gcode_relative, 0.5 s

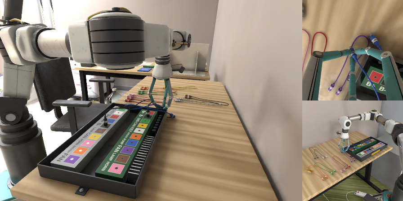R 580 -259 32, 9 8 -99, -78 -61 -12, 11, tips 0 -10 199, 11 6 199, -11 6 199. Base. Camera 187 -887 346, 44 82 -36, 89 -46 2

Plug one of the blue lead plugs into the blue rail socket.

G91 G1 X-30.9 Y17.0 Z42.5 A8.2 B5.7 C21.5 S0.0
M100 (index) -1.9 -0.5 -0.7
M100 (middle) 1.3 0.9 -0.1
